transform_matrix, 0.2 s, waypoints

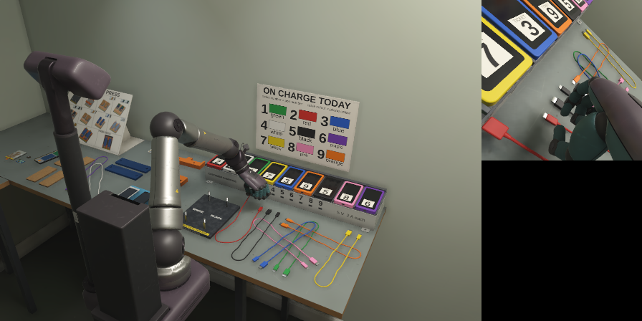R 581 -33 866, 0 0 -100, 8 -100 0, 6, tips 18 32 107, 18 62 108, 6 43 74, -10 40 66, -21 39 60. Base. Camera -628 -623 1802, 76 42 -49, 48 -88 0
matrix: 0.997 0.080 0.001 0.581 0.080 -0.997 0.004 -0.033 0.001 -0.004 -1.000 0.866; gripper: 0.006; thumb: 0.018 0.032 0.107; index: 0.018 0.062 0.108; middle: 0.006 0.043 0.074; ring: -0.010 0.040 0.066; little: -0.021 0.039 0.060
base: 0.000 0.000 0.000

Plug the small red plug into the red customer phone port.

matrix: 0.995 0.102 0.000 0.561 0.102 -0.995 0.002 -0.053 0.000 -0.002 -1.000 0.855; thumb: 0.018 0.032 0.106; middle: 0.006 0.044 0.074
